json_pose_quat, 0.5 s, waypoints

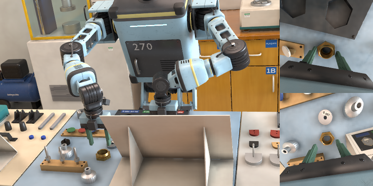R 626 -109 68, -1 1 -100, 0 100 1, 61. L 431 106 25, -1 0 -100, -1 100 0, 62. Base. Camera 1873 501 862, -87 -29 -41, -27 96 -12
{"right": {"position": [0.626, -0.109, 0.068], "rotation": [0.006, 0.002, -1.000, -0.003], "gripper": 0.061}, "left": {"position": [0.431, 0.106, 0.025], "rotation": [0.003, 0.003, -1.000, 0.002], "gripper": 0.062}, "base": [0.000, 0.000, 0.000]}

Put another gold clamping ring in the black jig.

{"left": {"position": [0.432, 0.106, 0.024], "rotation": [0.002, 0.004, -1.000, 0.002], "gripper": 0.023}}
